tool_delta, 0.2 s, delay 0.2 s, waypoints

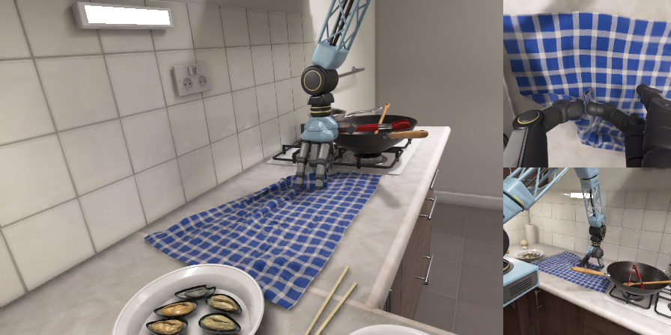R 177 344 919, -3 100 -5, -58 -6 -82, 0, tips 0 -16 158, 30 94 176, 0 8 160, -30 94 176. Camera 390, -4 31 95, 99 12 0

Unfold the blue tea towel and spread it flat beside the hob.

R503502518489500500501t500508495i500500500m500487493r500501500
